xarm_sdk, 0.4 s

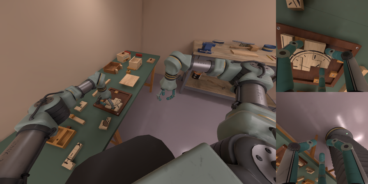R 405 -347 170, 0 0 -100, -93 37 0, 39, tips 0 -25 146, 20 11 147, -30 17 147. L 615 11 33, 0 1 -100, 2 100 1, 83, tips 0 19 146, 55 -32 147, -57 -33 146. Base. Camera 102 -35 605, 66 -28 -70, -39 -92 0
right.set_servo_cartesian([405.1, -346.9, 170.2, 180.0, 0.1, -111.8])
right.set_gripper_position(232)
right.move_thumb(0.0, -25.1, 146.3)
right.move_index(19.7, 11.0, 147.2)
right.move_middle(-29.9, 17.3, 146.6)
left.set_servo_cartesian([615.2, 11.1, 33.2, 179.3, -0.1, 178.7])
left.set_gripper_position(498)
left.move_thumb(0.0, 19.0, 146.3)
left.move_index(55.3, -32.2, 146.7)
left.move_middle(-57.0, -33.2, 146.3)
base.move(0.0, 0.0, 0.0)

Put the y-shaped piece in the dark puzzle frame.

right.set_servo_cartesian([405.1, -346.8, 170.2, 180.0, 0.0, -111.8])
right.set_gripper_position(229)
right.move_index(19.1, 11.7, 147.8)
right.move_middle(-30.1, 17.7, 146.5)
left.set_servo_cartesian([601.1, 43.2, 86.3, 179.2, -0.1, 176.2])
left.set_gripper_position(499)
left.move_thumb(0.0, 19.6, 146.3)
left.move_index(55.5, -32.3, 146.6)
left.move_middle(-57.3, -33.3, 146.3)
base.move(0.0, -0.1, 0.0)
